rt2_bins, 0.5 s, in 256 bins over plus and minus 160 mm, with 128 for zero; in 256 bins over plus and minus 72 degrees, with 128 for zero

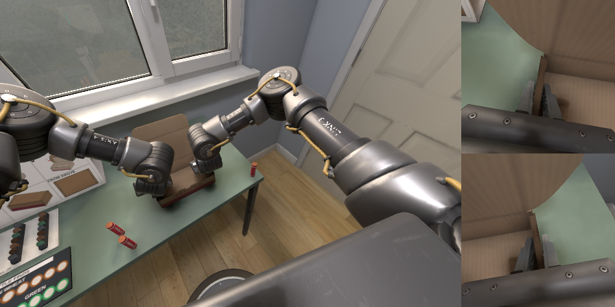R 588 -61 832, 64 1 -77, 21 -97 16, 16. L 537 146 827, 53 23 -82, 20 -97 -15, 16. Base. Camera 123 -23 1385, 64 -22 -74, -32 -95 0

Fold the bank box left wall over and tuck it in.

0 134 103 130 129 128 128 227 134 102 130 128 128 128 226 128 128 128
